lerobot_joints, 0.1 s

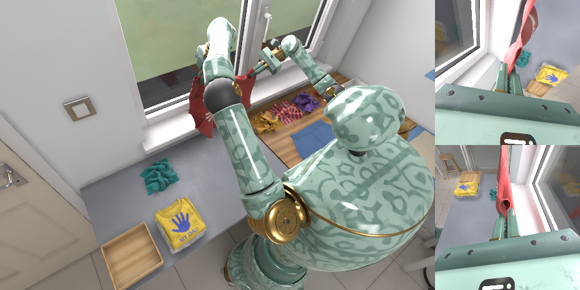R joints 71 29 -34 62 -106 102 71, 611 -159 423, 12 89 -44, 96 1 27, 3. L joints 131 1 -129 53 -90 100 101, 611 106 486, 26 21 -94, -96 0 -27, 3. Torso joints 385. Base. Camera -31 490 1049, 49 -37 -79, -55 -83 5
{"right_j1.pos": 71.3, "right_j2.pos": 29.3, "right_j3.pos": -33.8, "right_j4.pos": 61.5, "right_j5.pos": -105.9, "right_j6.pos": 101.8, "right_j7.pos": 70.8, "right_grip.pos": 3, "left_j1.pos": 130.6, "left_j2.pos": 0.8, "left_j3.pos": -128.9, "left_j4.pos": 52.6, "left_j5.pos": -89.8, "left_j6.pos": 99.8, "left_j7.pos": 100.6, "left_grip.pos": 3, "t1.pos": 385.5, "forward.pos": 0.0, "left.pos": 0.0, "turn_left.pos": 0.0}

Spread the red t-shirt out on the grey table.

{"right_j1.pos": 69.2, "right_j2.pos": 28.9, "right_j3.pos": -33.9, "right_j4.pos": 60.6, "right_j5.pos": -106.2, "right_j6.pos": 99.5, "right_j7.pos": 68.5, "right_grip.pos": 0, "left_j1.pos": 128.5, "left_j2.pos": 2.8, "left_j3.pos": -125.8, "left_j4.pos": 56.6, "left_j5.pos": -94.7, "left_j6.pos": 97.2, "left_j7.pos": 105.7, "left_grip.pos": 1, "t1.pos": 385.4, "forward.pos": 0.2, "left.pos": 0.0, "turn_left.pos": 0.0}
